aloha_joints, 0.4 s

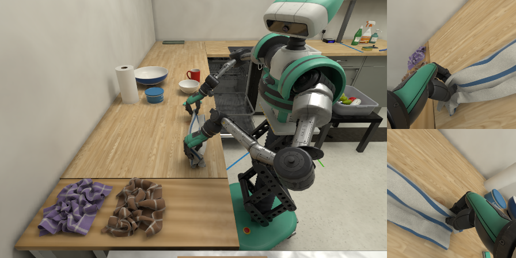R joints 50 63 -72 127 30 -67 67, 423 -174 944, 1 0 -100, 100 6 1, 0, tips 15 35 125, 20 50 125, 3 49 126, -12 47 122, -28 84 109. L joints 40 59 -63 128 24 -74 69, 419 165 943, 2 0 -100, -100 -2 -2, 0, tips 20 -44 121, 22 -60 124, 6 -49 126, -13 -49 122, -27 -51 109. Torso joints 354. Base. Camera 397 856 1557, 2 -82 -57, -100 -2 -1
[0.701, 1.031, -1.096, 2.238, 0.415, -1.298, 1.200, 0.00, 0.020, -0.044, 0.121, 0.022, -0.060, 0.124, 0.006, -0.049, 0.126, -0.013, -0.049, 0.122, -0.027, -0.051, 0.109, 0.876, 1.108, -1.257, 2.217, 0.521, -1.172, 1.164, 0.00, 0.015, 0.035, 0.125, 0.020, 0.050, 0.125, 0.003, 0.049, 0.126, -0.012, 0.047, 0.122, -0.028, 0.084, 0.109, 0.354, 0.000, 0.000, 0.000]

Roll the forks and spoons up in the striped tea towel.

[0.728, 1.023, -1.074, 2.243, 0.456, -1.326, 1.179, 0.00, 0.018, -0.058, 0.115, 0.021, -0.051, 0.121, 0.005, -0.040, 0.121, -0.013, -0.049, 0.122, -0.027, -0.051, 0.109, 0.902, 1.106, -1.234, 2.222, 0.566, -1.197, 1.141, 0.00, 0.018, 0.064, 0.113, 0.019, 0.033, 0.119, 0.005, 0.040, 0.122, -0.012, 0.047, 0.122, -0.028, 0.084, 0.109, 0.354, 0.000, 0.000, 0.000]
